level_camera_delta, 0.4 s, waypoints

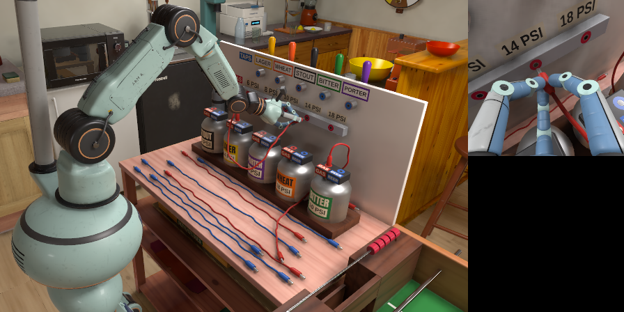R 239 562 1335, 87 40 30, -3 65 -76, 9, tips 0 -10 144, 13 5 146, -13 2 145. Base. Camera 844, 1 47 88, 100 -3 0

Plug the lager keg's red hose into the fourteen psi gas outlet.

R506500503500500500491t500509495i482491489m517495491 B500500500
